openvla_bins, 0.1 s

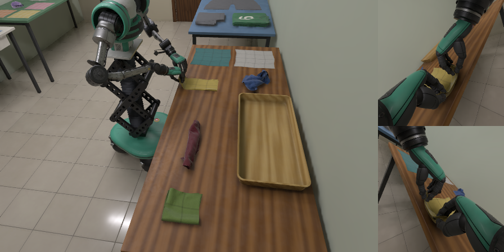R -64 -290 1628, 30 60 74, 81 -57 13, 0, tips 16 44 122, 21 58 125, 4 57 125, -13 54 121, -27 56 109. L -52 -346 1691, 25 85 45, -65 -20 74, 0, tips 14 -42 124, 21 -54 126, 4 -53 125, -13 -47 122, -27 -50 109. Base. Camera 1680, -3 -75 -66

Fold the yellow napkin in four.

132 125 125 127 127 129 0 128 128 128 128 128 128 128 128 128 128 128 128 128 128 128 131 125 125 128 127 129 0 128 128 128 128 128 128 128 128 128 128 128 128 128 128 128 128 128 128
